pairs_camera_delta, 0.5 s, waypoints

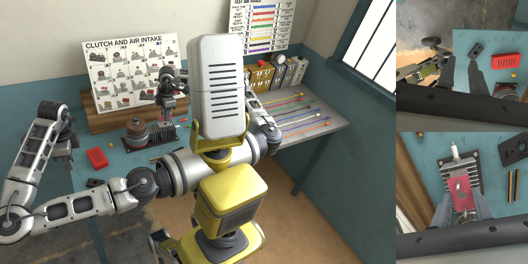R -146 -73 1241, -10 72 68, 43 65 -63, 33. L -410 98 884, -10 73 68, -25 -68 69, 23. Base. Camera 1696, 10 -72 -68

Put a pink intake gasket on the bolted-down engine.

R: position x=-1 y=+9 z=+8 grip=-33 | L: position x=+0 y=+0 z=+0 | base forward=+0 left=+0 turn_left=+0.0
